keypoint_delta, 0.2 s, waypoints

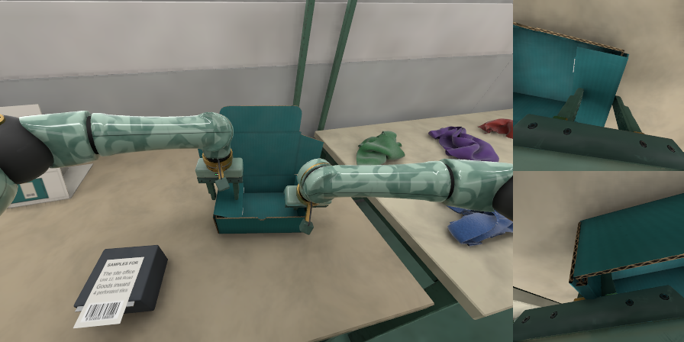R 130 459 366, 0 91 41, -100 0 -1, 9. L -90 404 363, 0 100 5, -100 0 -1, 54. Base. Head 0 41. Camera 1282, 0 65 76, 100 0 0

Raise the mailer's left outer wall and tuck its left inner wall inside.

R499506500493497504511497504 L499521488507497523493497522 B500500500 E499500
